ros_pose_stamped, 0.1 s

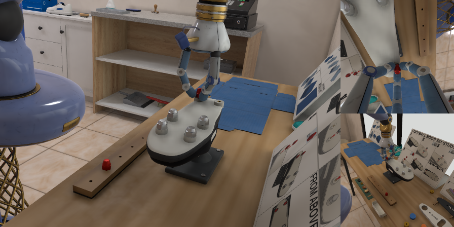R 525 96 149, -1 0 -100, -72 69 1, 12, tips 0 -14 147, 13 7 147, -12 7 146. Base. Camera 703 -518 356, -34 86 -38, 91 40 8
pose: {position: {x: 0.5247, y: 0.0962, z: 0.1495}, orientation: {x: 0.393, y: -0.920, z: -0.001, w: 0.006}}
gripper: {position: 0.0121}
thumb: {thumb_x: 0.0000, thumb_y: -0.0139, thumb_z: 0.1471}
index: {index_x: 0.0128, index_y: 0.0069, index_z: 0.1469}
middle: {middle_x: -0.0119, middle_y: 0.0069, middle_z: 0.1463}
base: {forward: 0.0000, left: 0.0000, turn_left: 0.000}

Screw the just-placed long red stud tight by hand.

pose: {position: {x: 0.5245, y: 0.0964, z: 0.1497}, orientation: {x: 0.158, y: -0.987, z: 0.002, w: 0.006}}
gripper: {position: 0.0000}
thumb: {thumb_x: 0.0000, thumb_y: -0.0052, thumb_z: 0.1425}
index: {index_x: 0.0014, index_y: 0.0011, index_z: 0.1410}
middle: {middle_x: -0.0024, middle_y: 0.0021, middle_z: 0.1413}
base: {forward: 0.0002, left: -0.0002, turn_left: 0.000}
